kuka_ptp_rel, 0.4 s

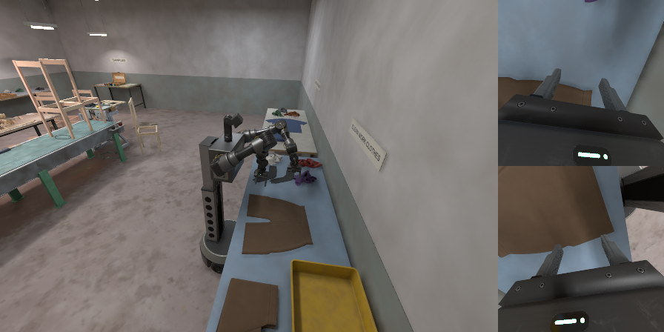R joints 125 -11 -122 128 -40 8 -43, 325 -14 189, -1 -1 -100, -100 10 1, 72. L joints 112 14 -126 93 -59 8 73, 598 167 188, 19 5 -98, 98 -10 18, 72. Torso joints 763. Base. Camera 555 -1406 1180, -20 84 -50, 97 24 2

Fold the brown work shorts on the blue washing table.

R: PTP_REL {A1 -6.77, A2 -2.42, A3 1.80, A4 -2.56, A5 -5.30, A6 -1.75, A7 16.79}
R: GRIP(66.1)
L: PTP_REL {A1 -3.01, A2 -6.09, A3 -1.04, A4 -4.98, A5 0.91, A6 -1.99, A7 -14.15}
L: GRIP(66.1)
SET_torso({t1 -1.1})
